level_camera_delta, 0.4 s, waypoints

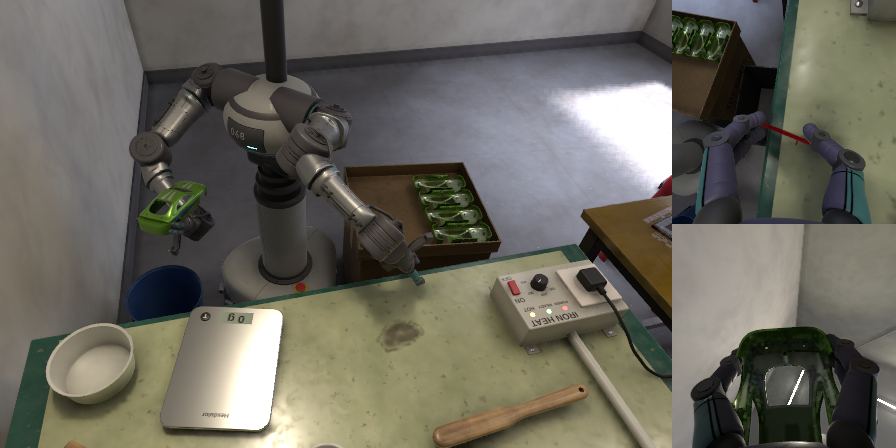R -348 678 675, -21 -69 -69, 96 0 -29, 64, tips 0 -38 96, 8 37 97, -8 38 97. L 181 710 589, 52 82 26, 29 12 -95, 31, tips 0 21 96, 8 -21 97, -8 -21 96. Camera 1491, 2 70 71, 100 -3 0

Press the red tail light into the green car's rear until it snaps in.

R500499500500500500485t500538492i500473496m500467497 L500492500t500500500i500500500m500500500
